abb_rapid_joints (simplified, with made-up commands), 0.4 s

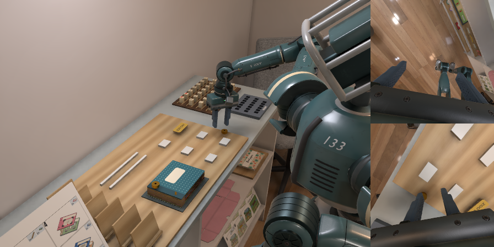R joints 72 134 -94 117 -86 69 -115, 120 -572 79, 0 0 -100, 99 12 0, 39. L joints 139 67 -123 109 -69 97 -142, 393 339 265, 0 0 -100, 0 -100 0, 110. Torso joints 356. Base. Camera 633 662 827, -25 -83 -49, -96 28 2
T_ROB_R: MoveAbsJ [72.1,134.1,-93.9,116.9,-86.0,69.3,-115.3], v10, fine, tool0;
T_ROB_R: g_MoveTo 38.7;
T_ROB_L: MoveAbsJ [139.5,66.8,-122.8,108.8,-68.7,97.2,-142.0], v10, fine, tool0;
T_ROB_L: g_MoveTo 110.0;
Set_torso [355.5];
Set_base [0.0,0.0,0.0];

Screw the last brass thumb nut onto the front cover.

T_ROB_R: MoveAbsJ [72.9,135.3,-99.5,111.3,-86.4,65.5,-132.4], v150, fine, tool0;
